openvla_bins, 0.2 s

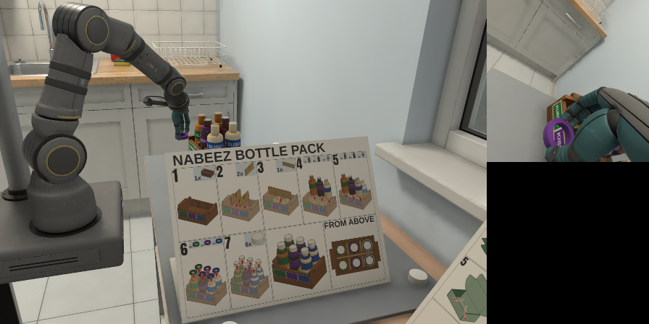R -197 -90 1240, -3 92 40, 16 -39 91, 35, tips 12 14 105, 18 62 105, 4 62 105. Base. Camera 540, 2 -92 -39

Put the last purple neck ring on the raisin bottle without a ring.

155 97 130 128 135 131 65 129 129 127 128 128 128 128 128 128 128 128 128
